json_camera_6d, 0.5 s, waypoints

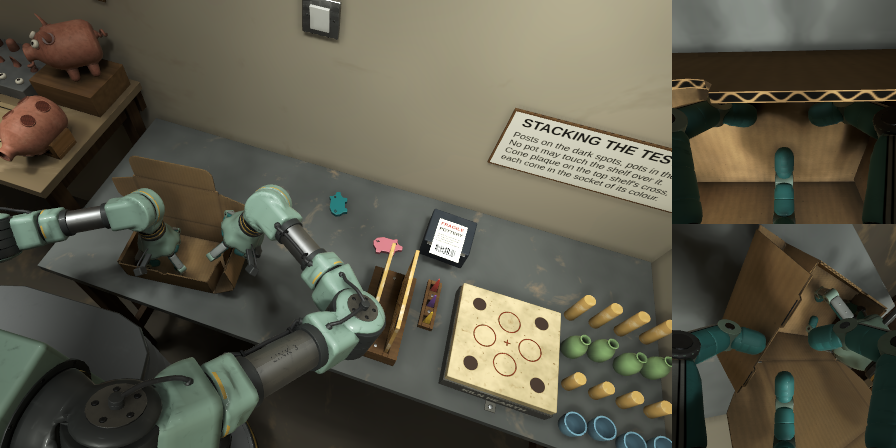R -256 55 1028, -54 37 76, -82 -45 -36, 41, tips 0 -25 132, 26 15 133, -26 16 133. L -430 97 1139, -5 54 84, -95 23 -20, 46, tips 0 31 133, 27 -17 133, -27 -15 133. Base. Camera 1034, 6 -54 -84
{"right": {"position": [-0.256, 0.055, 1.028], "rotation": [-0.211, 0.816, -0.539, -0.818, -0.449, -0.360], "gripper": 0.041, "thumb": [0.000, -0.025, 0.132], "index": [0.026, 0.015, 0.133], "middle": [-0.026, 0.016, 0.133]}, "left": {"position": [-0.430, 0.097, 1.139], "rotation": [0.298, 0.810, -0.505, -0.953, 0.225, -0.201], "gripper": 0.046, "thumb": [0.000, 0.031, 0.133], "index": [0.027, -0.017, 0.133], "middle": [-0.027, -0.015, 0.133]}, "base": [0.000, 0.000, 0.000]}

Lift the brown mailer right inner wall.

{"right": {"position": [-0.324, 0.033, 1.023], "rotation": [-0.210, 0.813, -0.543, -0.765, -0.482, -0.427], "gripper": 0.044, "thumb": [0.000, -0.030, 0.133], "index": [0.027, 0.015, 0.133], "middle": [-0.026, 0.016, 0.133]}, "left": {"position": [-0.434, 0.107, 1.151], "rotation": [0.300, 0.808, -0.507, -0.952, 0.222, -0.210], "gripper": 0.057, "thumb": [0.000, 0.036, 0.137], "index": [0.031, -0.020, 0.138], "middle": [-0.031, -0.020, 0.138]}, "base": [0.000, 0.000, 0.000]}
